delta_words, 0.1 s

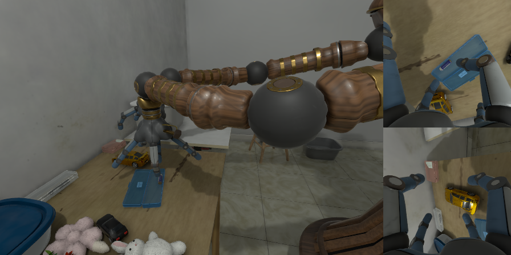R -247 296 794, -58 79 20, 29 44 -85, 142, tips 0 -84 179, 78 0 179, 0 78 179, -78 0 179. L -134 358 593, 1 100 0, 11 0 -99, 68, tips 0 44 179, 146 0 157, 0 -44 179, -146 0 157. Camera 433, -1 35 94, 100 4 0

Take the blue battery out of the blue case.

R right 0 close 3t500502500i503500500m500503500r497500500 L down 3 away 8 cw 1 tipleft 1 close 1t500500500i499500501m500500500r500500500
